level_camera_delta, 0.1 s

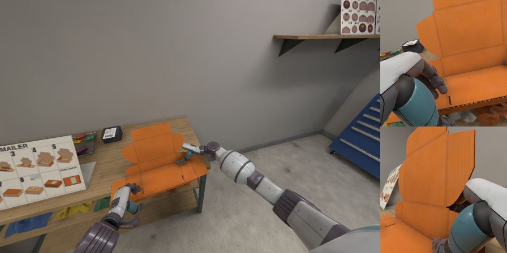R -96 662 536, -74 59 -32, -64 -50 58, 36, tips 25 34 152, 30 89 154, 6 91 154. L -245 637 282, 23 89 40, 47 26 -84, 52, tips 21 -22 153, 30 -94 155, 6 -94 154. Base. Head -15 37. Camera 1531, 0 60 80, 100 0 0

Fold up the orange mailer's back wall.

R500502500501500499511t497492501i500502500m500502500 L466508484510497492501t499500500i500500500 B500500500
